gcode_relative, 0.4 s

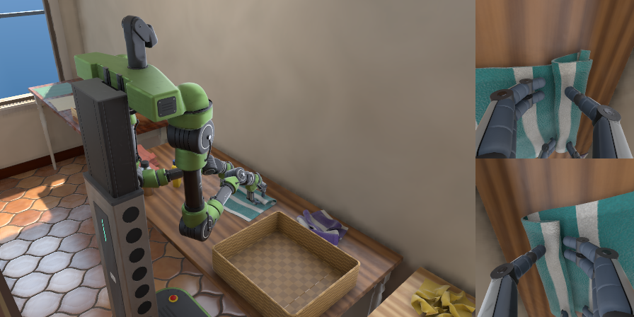R 549 -77 837, 39 0 -92, -92 0 -39, 27, tips 0 -23 146, 12 21 146, -12 21 146. L 517 84 836, 39 0 -92, 92 0 39, 30, tips 0 24 145, 12 -23 147, -12 -23 146. Base. Camera -564 -1196 1920, 57 66 -48, 76 -65 1

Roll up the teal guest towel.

T1 G91 G1 X-3.4 Y-0.4 Z-0.2 A0.1 B3.4 C0.0 S29.4
T2 G91 G1 X-3.6 Y0.1 Z-0.2 A-0.1 B3.2 C0.0 S29.9
